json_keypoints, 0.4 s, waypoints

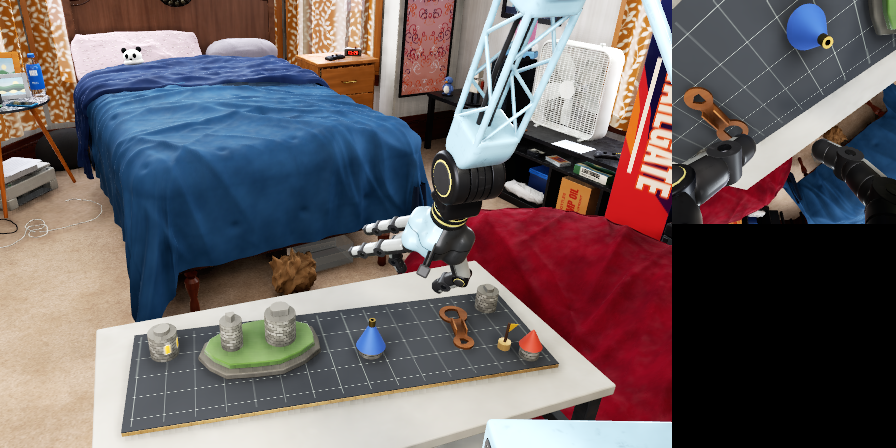R 655 222 162, 44 11 -89, 37 88 29, 52, tips 0 -39 176, 30 124 157, 0 37 178, -30 124 157. Camera -224 386 706, 89 -1 -45, 0 -100 2
{"arm": {"points": [601.6, 208.6, 268.8, 641.5, 189.8, 151.5, 667.9, 253.5, 172.4], "thumb": [0.0, -38.6, 175.7], "index": [30.3, 124.5, 157.2], "middle": [0.0, 36.8, 178.3], "ring": [-30.3, 124.4, 157.3]}}

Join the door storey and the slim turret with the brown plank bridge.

{"arm": {"points": [645.1, 133.2, 250.1, 679.5, 99.1, 134.5, 678.3, 171.4, 135.5], "thumb": [0.0, -39.5, 175.7], "index": [30.3, 124.3, 157.7], "middle": [0.0, 36.8, 178.2]}}
